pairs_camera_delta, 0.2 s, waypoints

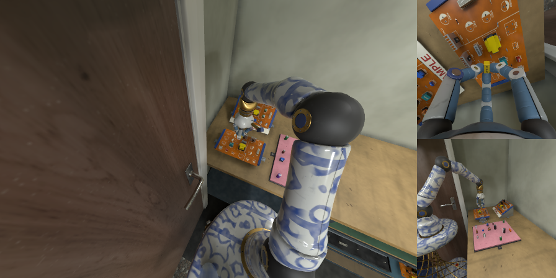R 161 -22 738, 1 61 79, -99 13 -9, 7, tips 0 -12 147, 11 7 147, -8 5 146. Base. Camera 678, 0 -59 -81

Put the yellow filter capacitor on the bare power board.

position x=-54 y=+8 z=+8 rotation rx=+0.0 ry=-11.6 rz=-15.1 grip=-7 thumb thumb_x=+0 thumb_y=+9 thumb_z=-4 index index_x=-10 index_y=-9 index_z=-6 middle middle_x=+9 middle_y=-5 middle_z=-5 | base forward=+0 left=+0 turn_left=+0.0
